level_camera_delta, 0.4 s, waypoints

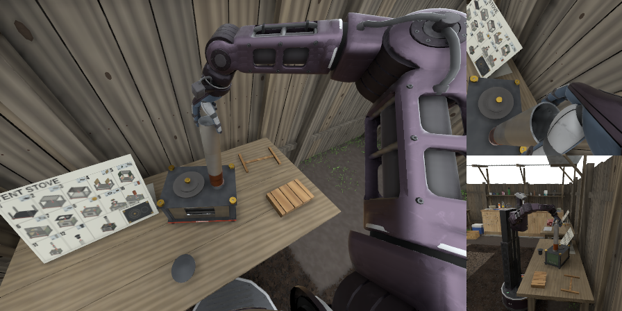R -71 260 369, 13 99 -10, -74 16 65, 71, tips 12 -3 105, 20 81 106, 6 81 106, -8 34 52, -18 33 47. Base. Head -11 46. Camera 1435, 0 72 70, 100 0 0

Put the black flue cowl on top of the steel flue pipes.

R500489500500500500510t500492499i500508499m500509500r500500503l500500502 B500500500
